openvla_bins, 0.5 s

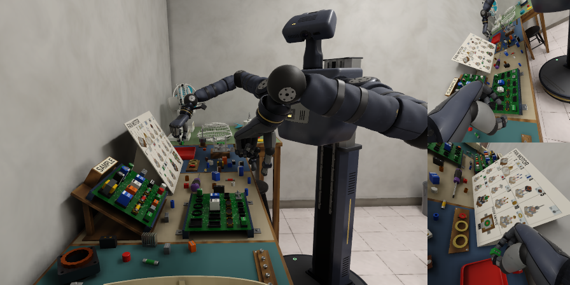R -165 -7 1451, 2 98 22, -59 19 -78, 2, tips 15 34 124, 16 58 125, 7 44 65, -10 41 58, -21 41 53. L 108 60 687, 3 98 21, 47 17 -86, 15, tips 14 -26 124, 15 -68 126, 6 -43 74, -10 -40 66, -21 -39 59. Base. Camera 401, -3 -98 -21

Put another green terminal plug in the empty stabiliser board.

171 143 53 125 57 113 0 128 128 128 128 128 128 128 128 128 128 128 128 128 128 128 128 128 128 128 128 128 39 128 128 128 128 128 128 128 128 128 128 128 128 128 128 128 128 128 128
